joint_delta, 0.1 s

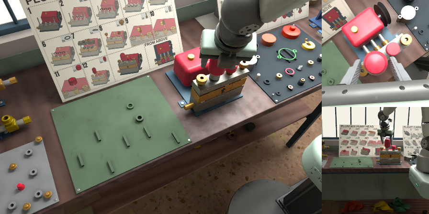R joints 67 9 20 128 -39 44 -78, 240 -352 166, -21 -34 -92, -86 52 0, 60. Torso joints 530. Camera 587 5 621, -28 -53 -80, -89 45 1

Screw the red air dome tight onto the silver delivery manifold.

R579488519492652458194500
